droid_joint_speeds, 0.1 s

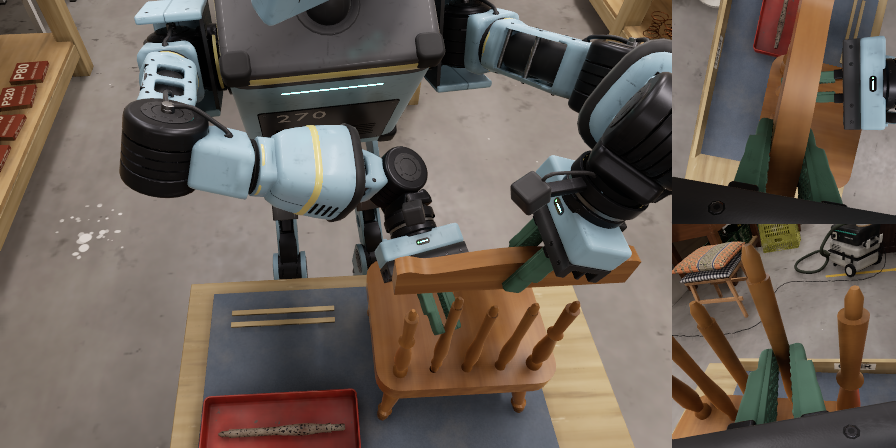R joints 140 2 -109 103 -146 80 -72, 587 85 307, 92 14 -36, 15 -99 0, 12. L joints 139 21 -74 56 110 -106 129, 602 135 444, -3 -34 -94, -100 9 0, 20. Torso joints 354. Base. Camera 872 -94 921, -60 8 -79, 15 99 -1

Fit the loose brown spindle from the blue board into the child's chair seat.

[-0.03, -0.02, -0.02, -0.01, -0.03, 0.01, 0.02, 1.00, 0.00, 0.00, 0.00, 0.00, 0.00, 0.00, 0.00, 1.00, 0.000, 0.000, 0.000, 0.00]
